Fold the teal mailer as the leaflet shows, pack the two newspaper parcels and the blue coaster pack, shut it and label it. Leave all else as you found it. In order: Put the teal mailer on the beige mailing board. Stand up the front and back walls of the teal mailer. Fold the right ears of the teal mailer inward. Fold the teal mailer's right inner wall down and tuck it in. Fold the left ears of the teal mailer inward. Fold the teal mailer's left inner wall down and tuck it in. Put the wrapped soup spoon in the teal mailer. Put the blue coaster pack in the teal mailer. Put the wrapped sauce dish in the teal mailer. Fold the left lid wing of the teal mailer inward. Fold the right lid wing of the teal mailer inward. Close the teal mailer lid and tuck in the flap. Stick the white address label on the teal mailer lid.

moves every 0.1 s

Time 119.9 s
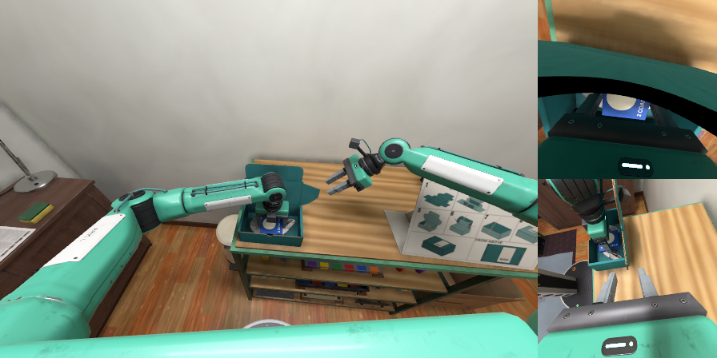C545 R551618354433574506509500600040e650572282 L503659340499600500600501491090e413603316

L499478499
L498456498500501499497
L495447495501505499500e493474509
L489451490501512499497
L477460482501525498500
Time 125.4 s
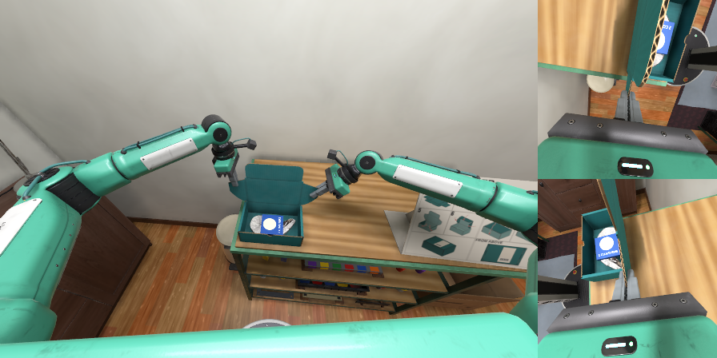C545 R539629355433574503510504599002e644578291 L470624361513599494491496400002e386579312

R498499498500502500500 L500499498500498500500
R497500494502513499500 L500499493502487500500
R496500489503526499500e511490486 L500500487504475500500
R494500485504531499500e509493487 L502500484505470499500
R493501485504530500500e505508489 L503500485504470499500
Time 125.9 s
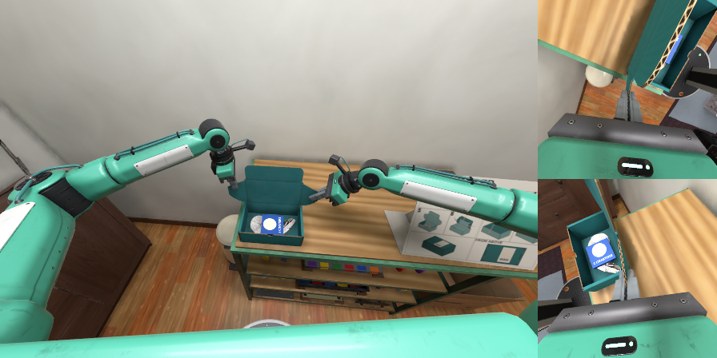C545 R539630352438574526539500592002e648576286 L470624358513599503520500402002e382580310

R491501487503530500500e498527494 L504501486504469498500
R489502488504532501500e490543498 L505501486504467498500
R488502487504533501500e482549505 L506502485504466497500
R486503488505535502500e471552516 L508502484505464496500
R484503489506538504500e457557524 L510503485506461495500
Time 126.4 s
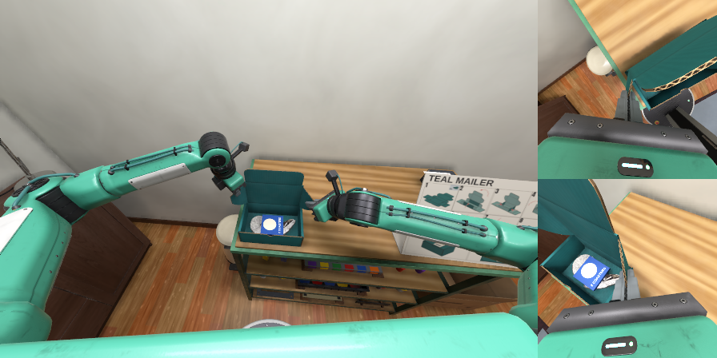C545 R535630345465569563585494553002e642596285 L472624350510598519573506432002e380583308

R482503490507539505500e445561528 L512504486507460493500
R481504491508538506500e435560526 L513505487507461492500
R482504492509536507500e432554520 L513505488508463491500
R482505492510532507500e436544513 L513506488509467491500
R487508491515520505500e460529502 L509510486515479492500
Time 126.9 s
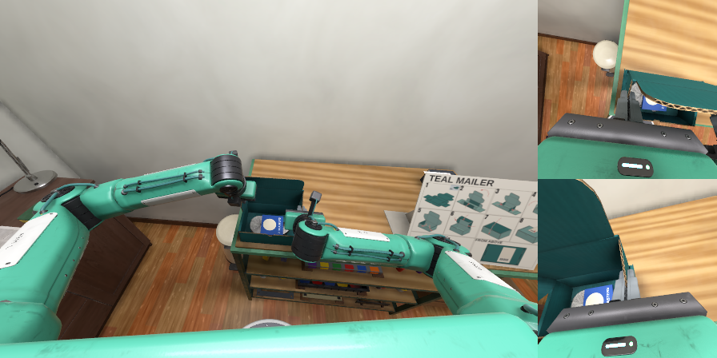C545 R528632342512555583599501484002e610625296 L478627344502592538600500496002e387591309

R492512489521506501500e488520487 L504515484521493495500
R496514488523497497500e505519472 L501518483523502498500
R497514488521495495500e508520466 L501518484522504499518
R497509492513495496500e506513476 L502512489513504500500
R497504496 L502505495504503500500
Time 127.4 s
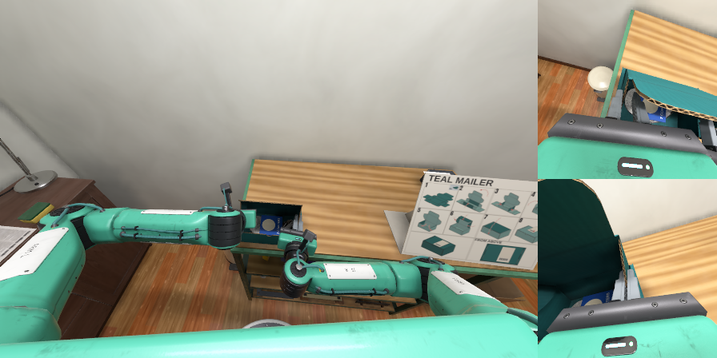C545 R526638338515520597598506483002e610635285 L479634338505572569600495498020e384600304

L500500500500501500500
L499499498
L499488488
L497476477499502501500
L486472479493517506500
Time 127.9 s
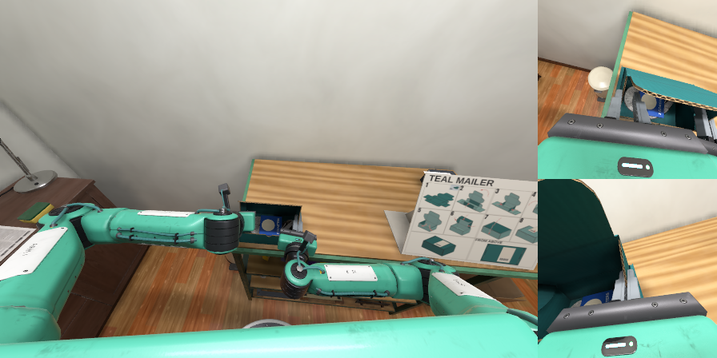C545 R526638338515520597599506484002e610635284 L478629333506572569600496497020e383599304

L474475490486534512500
L474475502482543515500
L485472510481545515500
L496468516481545515500
L503466520481545515540
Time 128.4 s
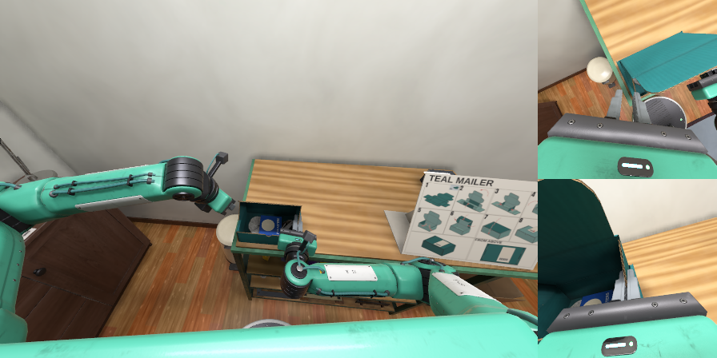C545 R526638338515521597599506484002e610635284 L469616335522592532572507431020e367573299

L509473519483542514540
L515482518485537512540
L522492517487532511540
L527500517489527509532e549490533
L529504517490525509500e551492530
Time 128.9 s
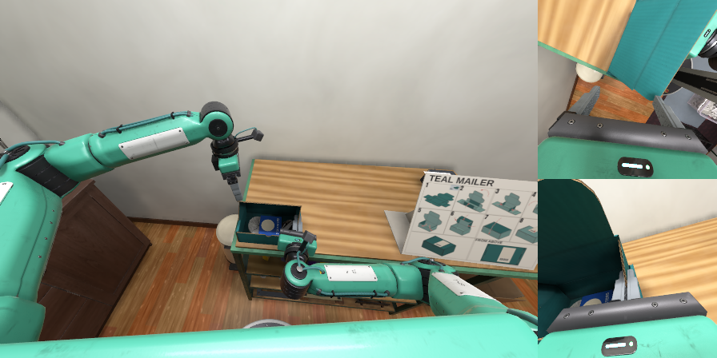C545 R526638337514520597599505484002e610635284 L478608346510599494515492401100e387564315

L528505516491524509500
L529509505492517506500
L530515492493508503500
L524519484494502501500
L516519482494500500500
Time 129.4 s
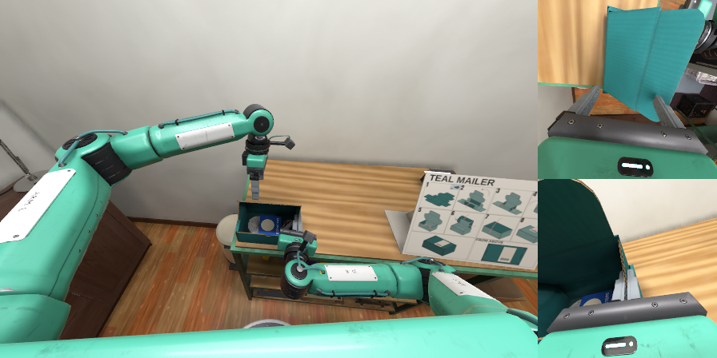C545 R526638337514520597599505485002e609635284 L492614346497597477491477403100e408565324

L508520483492500500500
L504522485491500501500
L502525489491499501500
L501526491493499501497
L500525495
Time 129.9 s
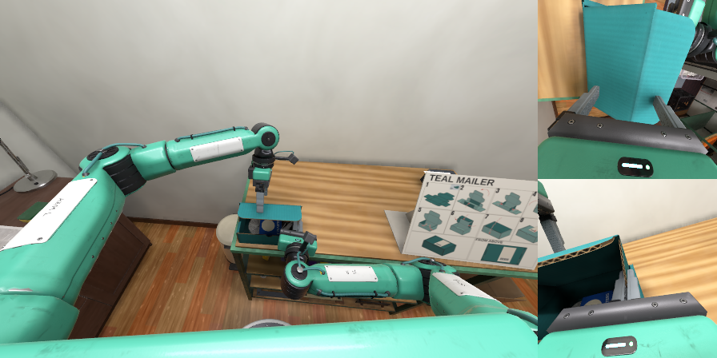C545 R526638338514519597599506484002e610635284 L495624340496592461490461408098e412574325

L500523498502499500487e499509498
L500518500505499499500e496504498
L500513502507499499500
L500510502509499499500
L499507503509499499500
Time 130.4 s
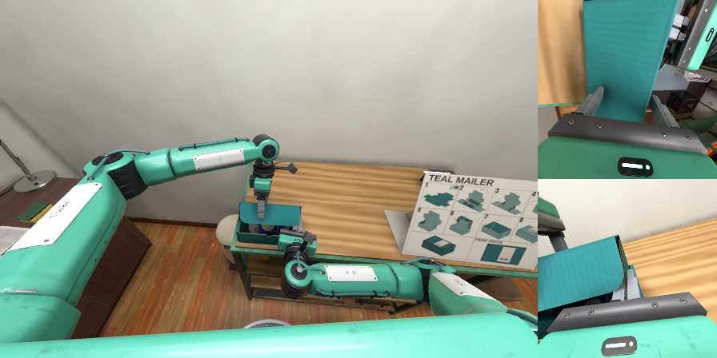C545 R526638338514519597599506484002e610635284 L495633340496594467491466406086e411577324

hold
L499504502504499499500
hold
hold
R499500499498500500514
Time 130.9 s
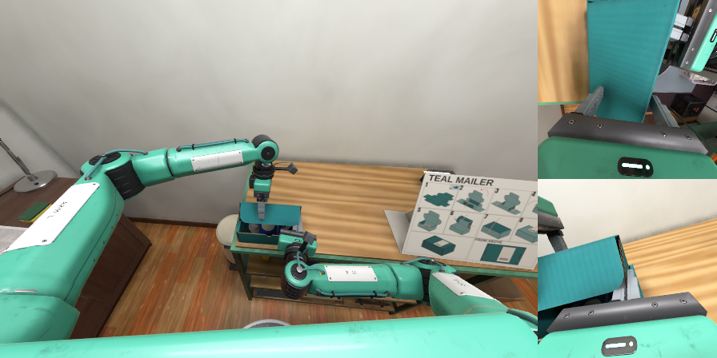C545 R526638338514519597599506484002e610635284 L495633341497595470491470405086e410576324

hold
hold
hold
R499497494e498503495
R498495482e497512481
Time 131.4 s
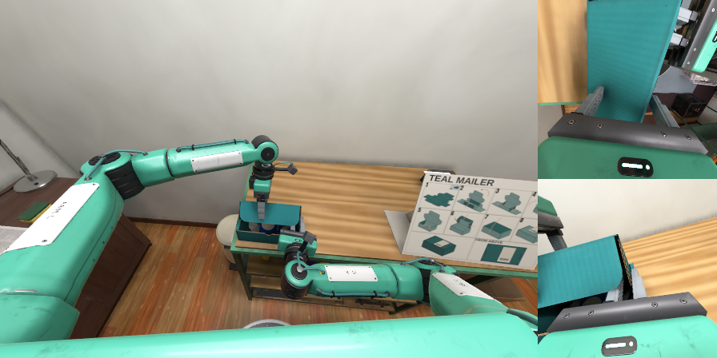C545 R526639337514521597599505484016e610635283 L495633341497596471491471405086e410576324

R497493471500499500500e496520468
R496492466500498500500e495523461
R506492472e505514463 L499502500501500500500
R530497483e532492471
R550500497e554470481 L497503499504499500494
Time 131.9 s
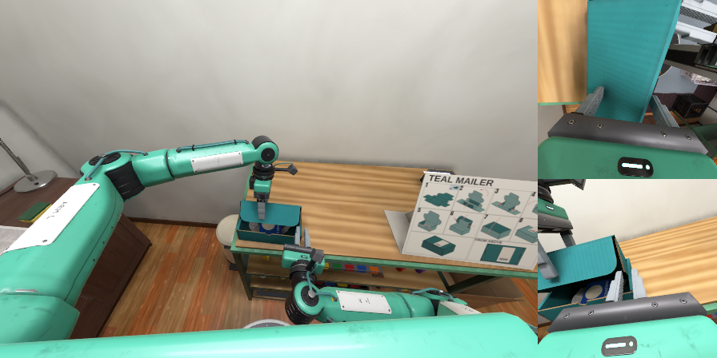C545 R530636324512521597599505486016e614642266 L495634341497596472491471405085e410577324

R555501513e560459490 L493506495511498499500
R548501526497496497500e555451499 L490509492518497499493
R535500537489486490500e554438509 L491511492521498498496
R524500540481478484500e549429514 L494512494520499498500
R517499537477474481500e540428515 L497512496517500499500
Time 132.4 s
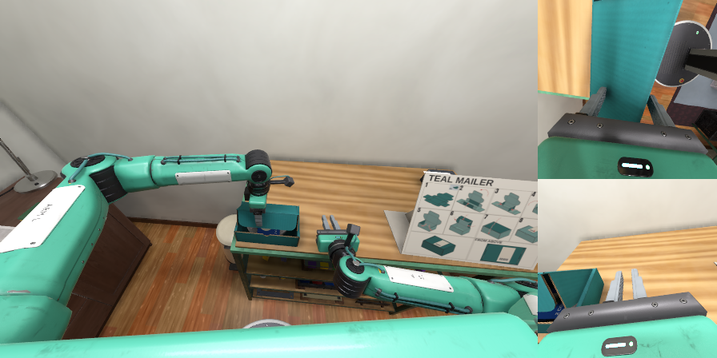C545 R552637338499534594600492504016e643613266 L493638338500600500493500400077e401576321

R512498531476473481500e529435514 L498512496515500499500
R508496522476473481500e519446513 L498510496511500499500
R506495514476473481484e511455514 L498508497507500499504
R504492503476472481500 L498507496503500500500
R502489491475472481500 L498506496499500500500
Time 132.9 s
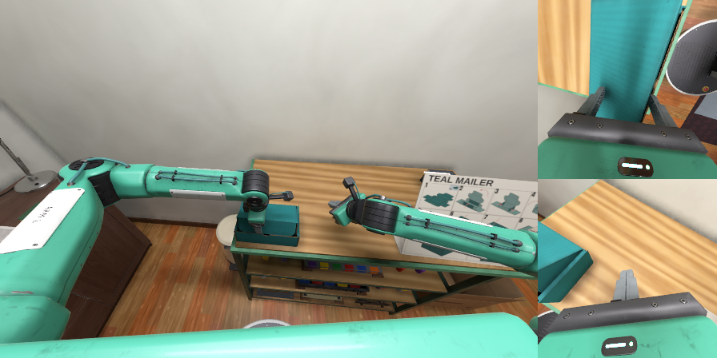C545 R557635349478573565577472557000e652585273 L492643337501598519493519402082e399578320

R500486479474471480500 L498506495496499500500
R498481468473469478500 L498506495494499500500
R497479461472468477500 L498505495494500501500
R497478458471467476500
R498481465476473480500 L498502495495500500519
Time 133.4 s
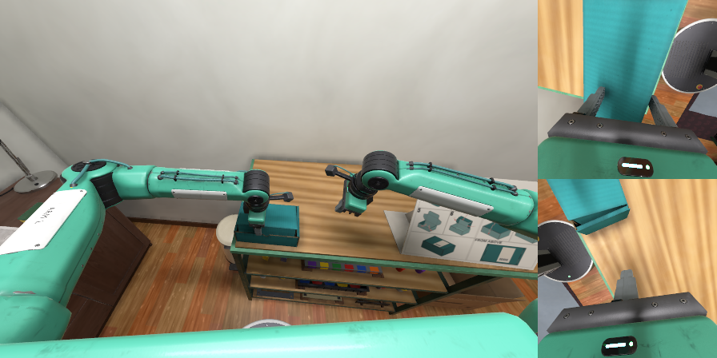C545 R558625334491599512524490597000e646576288 L492644335500599513493513401081e400579320

R498489480487485489500 L498501491490500500500
L498501491488500501500
L499505493492500501500
L500509495
L499510496
